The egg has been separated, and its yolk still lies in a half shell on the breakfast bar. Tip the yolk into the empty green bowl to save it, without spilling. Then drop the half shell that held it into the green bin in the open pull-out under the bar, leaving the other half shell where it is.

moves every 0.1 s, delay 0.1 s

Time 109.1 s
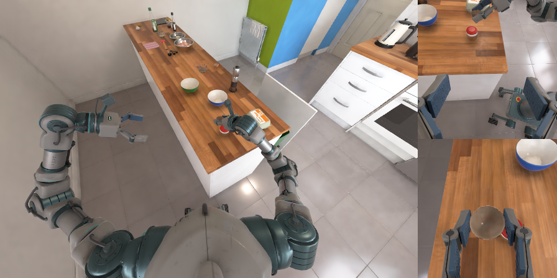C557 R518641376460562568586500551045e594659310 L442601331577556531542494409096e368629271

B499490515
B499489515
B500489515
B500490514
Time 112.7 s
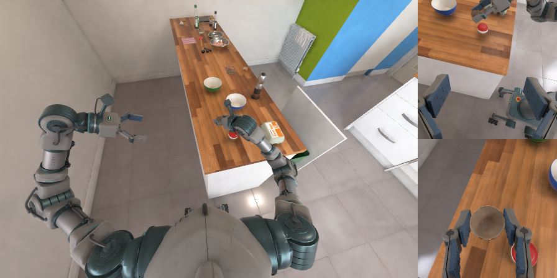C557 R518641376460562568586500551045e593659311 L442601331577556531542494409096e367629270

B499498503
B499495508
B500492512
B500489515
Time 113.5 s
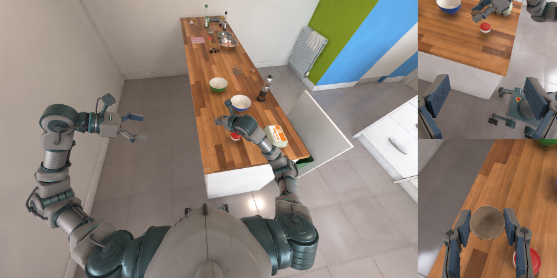C557 R519641376460562568586500551045e594659311 L443601331576556531542494409096e368629271

B500486521
B499487519
B499488517
B500491513
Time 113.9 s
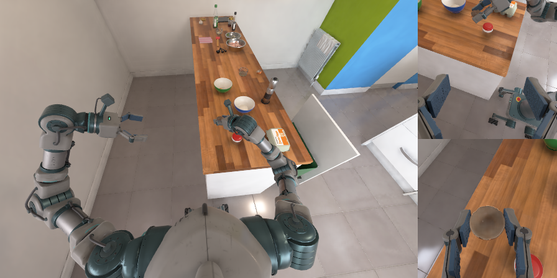C557 R518641376460562568586500551045e593659311 L442601331577556531542494409096e368629270

B500494508
B500497504
hold
B500498500
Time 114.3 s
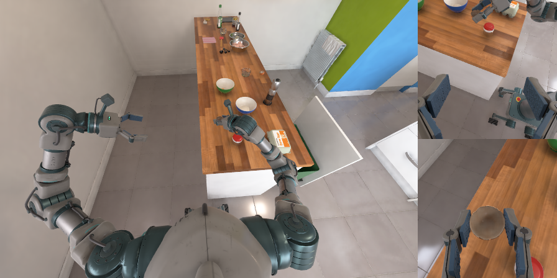C557 R518641376460562568586500551045e592659311 L442601331576556531542494409096e367629270

B500496499
B500495500
B500493500
B500492500
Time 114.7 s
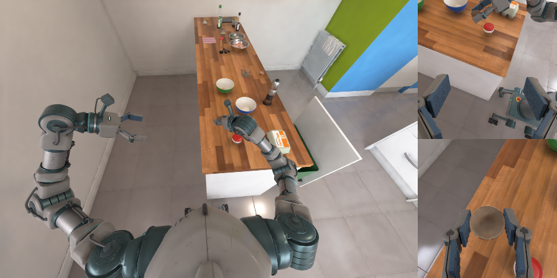C557 R518641376460562568586499551045e594659311 L442601331577556531542494409096e369629270

B500491500
B500491500
B500490500
B500490499
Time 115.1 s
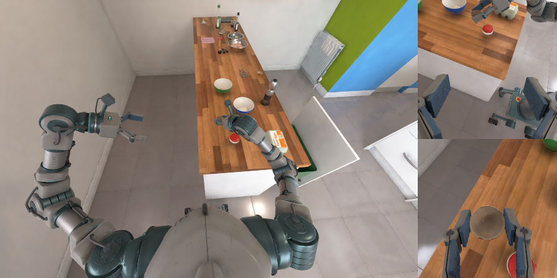C557 R518641376460562568586500551045e594659311 L442601331576556531542494409096e368629270

B500490499
B500490500
B500490500
B500491500
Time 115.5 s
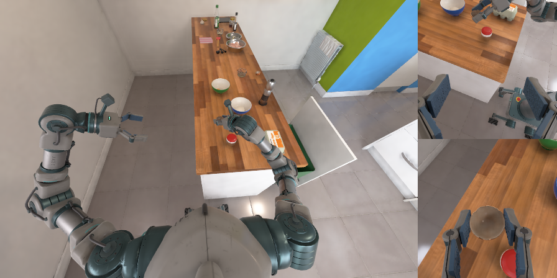C557 R518641376460562568586500551045e594659311 L442601331577556531542494409096e368629270

B500492500
B500494500
B500495500
B500496500
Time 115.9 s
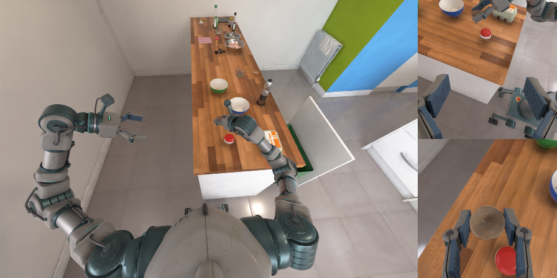C557 R518641376460562568586500551045e592659311 L442601331576556531542494409096e367629270

hold
hold
B500499500
B500497500
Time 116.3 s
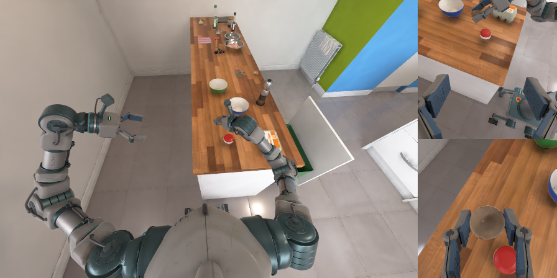C557 R518641376460562568586500551045e593659311 L442601331576556531542494409096e367629270

B500495500
B500494500
B500493500
B500492500
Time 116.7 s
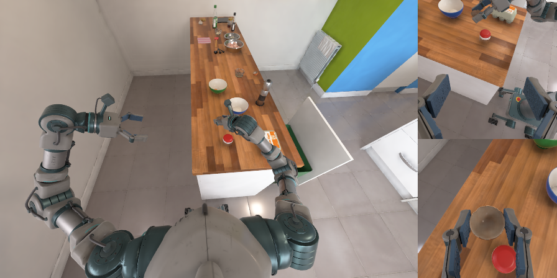C557 R518641376460562568586499551045e594659311 L442601331577556531542494409096e368629270

B500491500
B500490500
B500490500
B500490500
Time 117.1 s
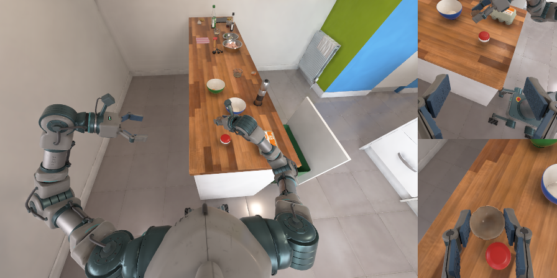C557 R518641376460562568586500551045e594659311 L442601331577556531542494409096e368629270

B500490499
B500490499
B500491500
B500492500
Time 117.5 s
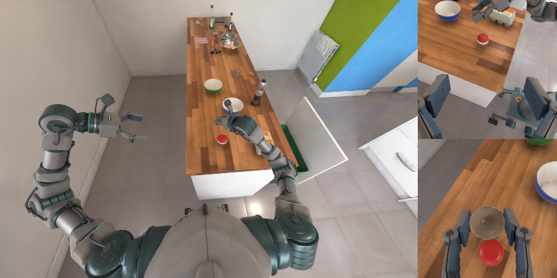C557 R518641376460562568586500551045e593659311 L442601331576556531542494409096e368629270

B500493500
B500494500
B500495500
hold
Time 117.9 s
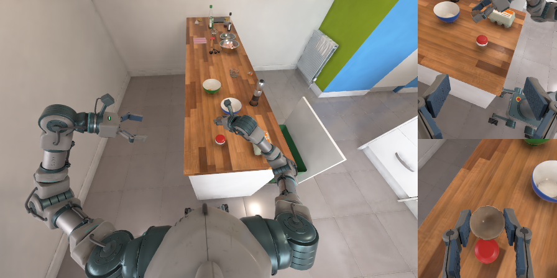C557 R518641376460562568586500551045e593659311 L442601331576556531542494409096e367629270

B500499500
B500499500
B500498500
B500496500
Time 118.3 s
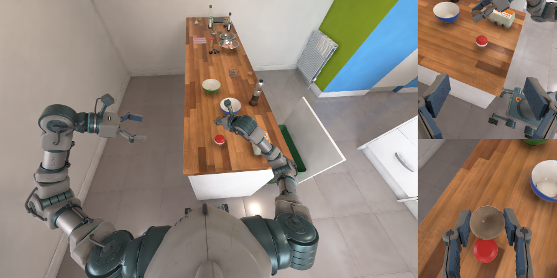C557 R518641376460562568586500551045e593659311 L442601331577556531542494409096e368629270

B500494500
B500493500
B500492500
B500491500
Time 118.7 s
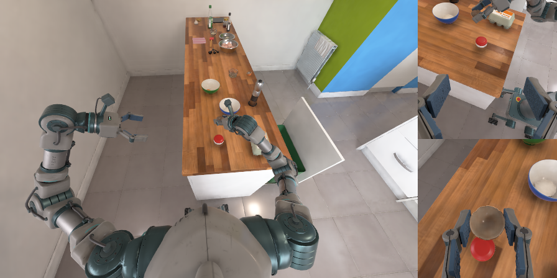C557 R519641376460562568586499551045e594659311 L442601331577556531542494409096e368629270

B500491500
B500491500
B500490500
B500490500
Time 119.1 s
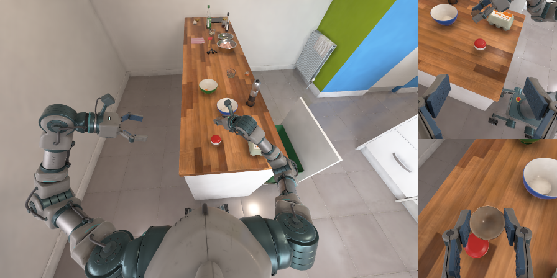C557 R518641376460562568586500551045e594659311 L442601331577556531542494409096e368629270

B500490500
B500490500
B500491500
B500492499
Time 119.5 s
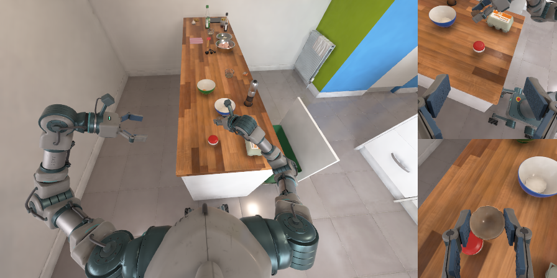C557 R518641376460562568586500551045e593659311 L442601331577556531542494409096e368629270

B500494499
B500495500
B500496500
hold
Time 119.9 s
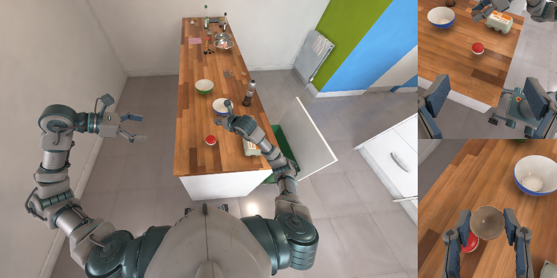C557 R518641376460562568586500551045e593659311 L442601331576556531542494409096e367629270

hold
B500499500
B500497500
B500495500
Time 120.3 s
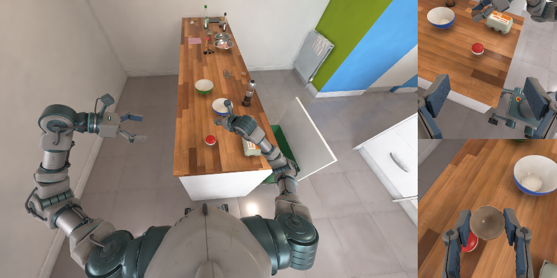C557 R518641376460562568586500551045e593659311 L442601331577556531542494409096e368629270

B500494500
B500492500
B500491500
B500491500
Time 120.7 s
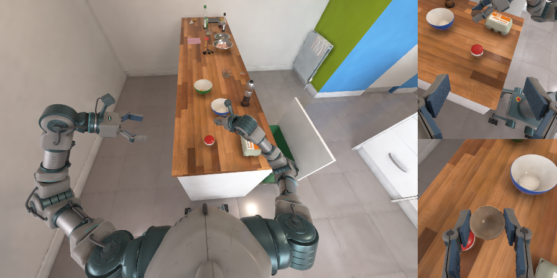C557 R519641376460562568586499551045e594659311 L443601331577556531542494409096e368629270

B500491500
B500490500
B500490500
B500490500
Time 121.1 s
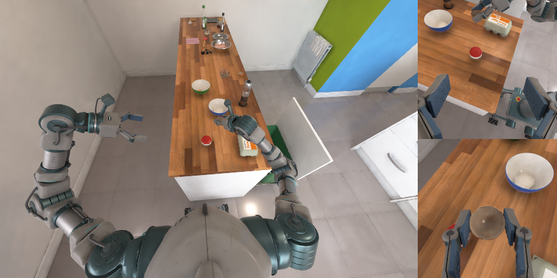C557 R518641376460562568586500551045e593659311 L442601331577556531542494409096e368629270

B500490500
B500491500
B500492500
B500494500
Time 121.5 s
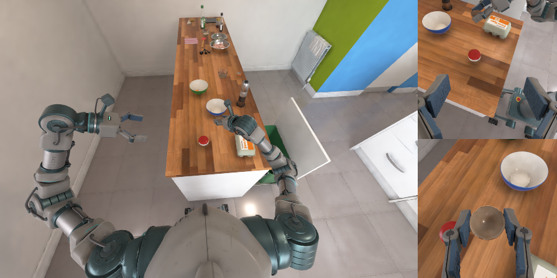C557 R518641376460562568586500551045e593659311 L442601331576556531542494409096e368629270

B500495500
B500497500
B500498500
hold
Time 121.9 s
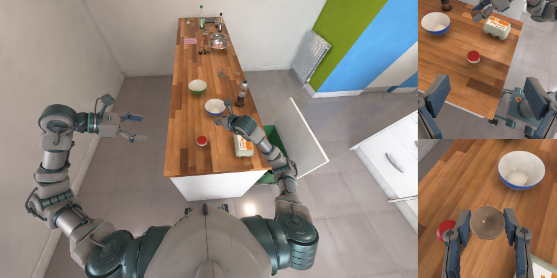C557 R518641376460562568586500551045e593659311 L442601331576556531542494409096e367629270

B500498500
B500497500
B500495500
B500494500
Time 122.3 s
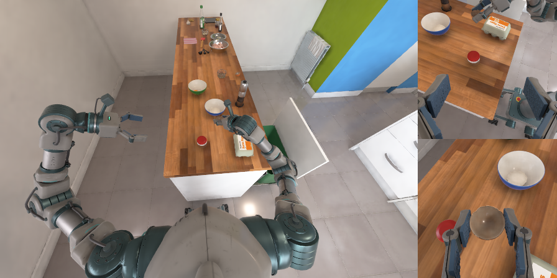C557 R518641376460562568586499551045e594659311 L442601331577556531542494409096e368629270

B500492500
B500491499
B500491499
B500491500
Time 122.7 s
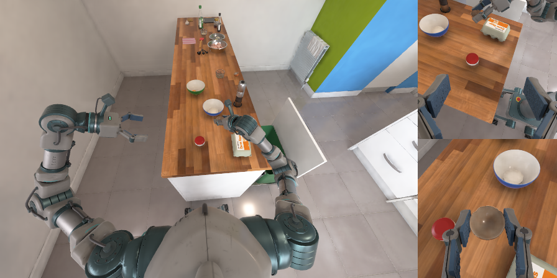C557 R518641376460562568586500551045e594659311 L443601331576556531542494409096e368629270

B500490500
B500490500
B500490500
B500490500
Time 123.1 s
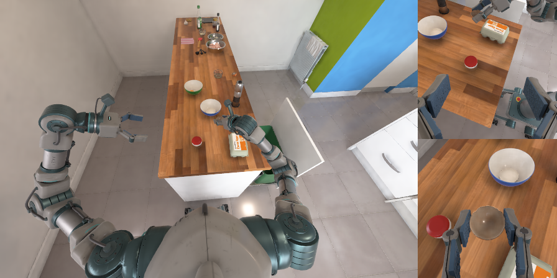C557 R518641376460562568586500551045e593659311 L442601331577556531542494409096e367629270

B500490500
B500492500
B500493500
B500494500
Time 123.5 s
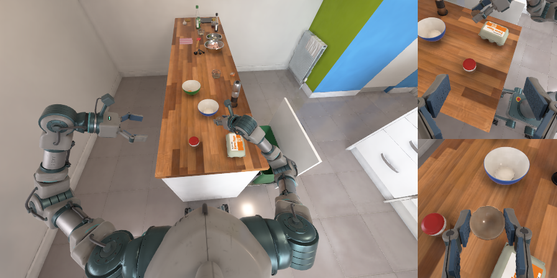C557 R518641376460562568586500551045e593659311 L442601331576556531542494409096e367629270

B500496500
B500498500
hold
B500499500
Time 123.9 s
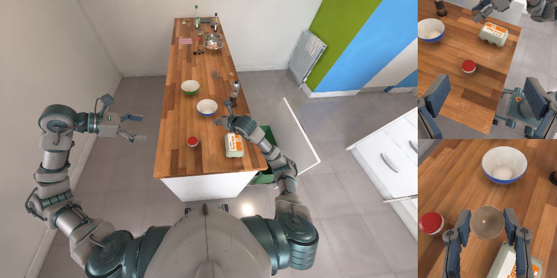C557 R518641376460562568586500551045e593659311 L442601331576556531542494409096e367629270

B500498500
B500496500
B500494500
B500493500
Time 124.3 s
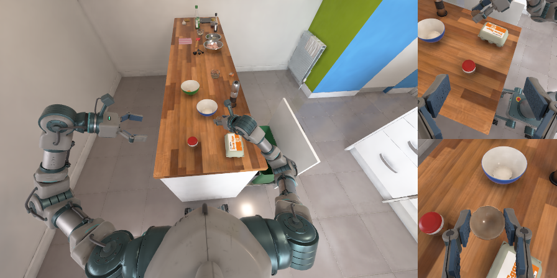C557 R518641376460562568586499551045e594659311 L442601331577556531542494409096e369629270

B500492500
B500491500
B500490500
B500490499
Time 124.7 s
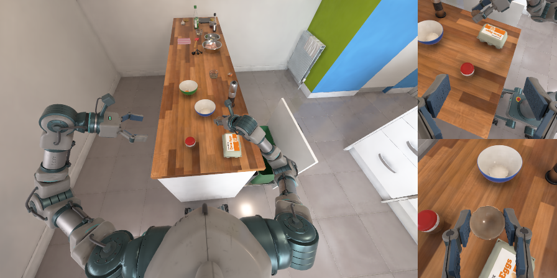C557 R518641376460562568586500551045e594659311 L443601331577556531542494409096e368629270

B500490499
B500490500
B500490500
B500491500
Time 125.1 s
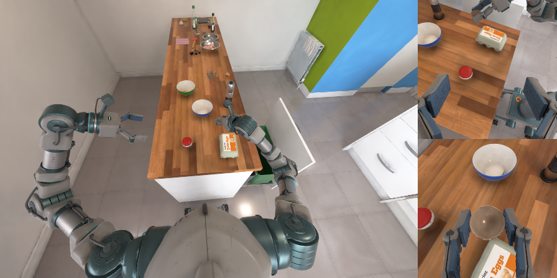C557 R518641376460562568586500551045e593659311 L442601331577556531542494409096e367629270

B500492500
B500492500
B500493500
B500495500
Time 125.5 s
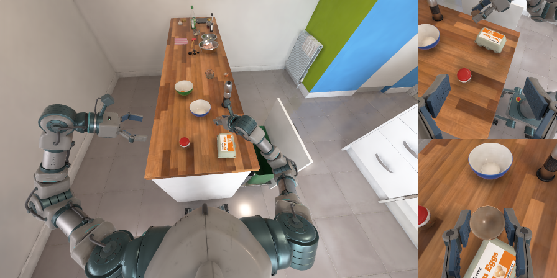C557 R518641376460562568586500551045e593659311 L442601331577556531542494409096e368629270

B500497500
hold
B500499500
B500498500
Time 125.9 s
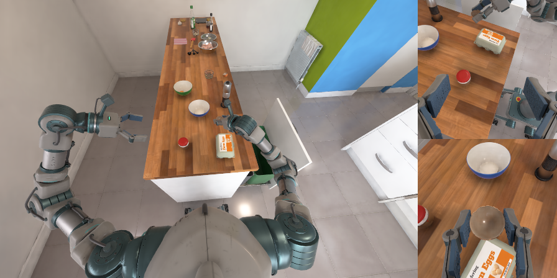C557 R518641376460562568586500551045e593659311 L442601331576556531542494409096e367629270

B500497500
B500495500
B500494500
B500492500
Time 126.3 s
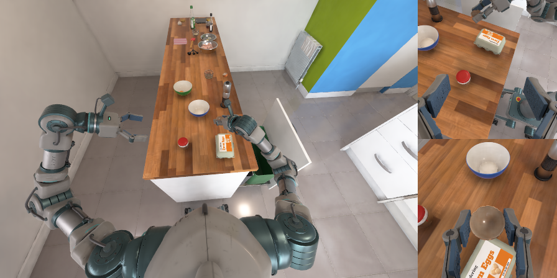C557 R518641376460562568586499551045e594659311 L442601331577556531542494409096e368629270

B500491500
B500491500
B500491500
B500490500
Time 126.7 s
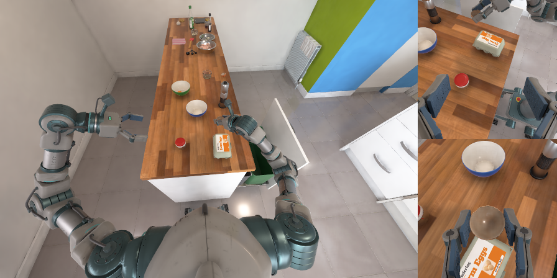C557 R518641376460562568586500551045e594659311 L442601331576556531542494409096e368629270

B500490500
B500490499
B500490499
B500490500
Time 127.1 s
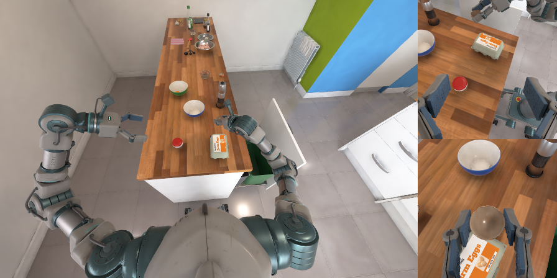C557 R518641376460562568586500551045e593659311 L442601331577556531542494409096e367629270

B500492500
B500493500
B500495500
B500496500
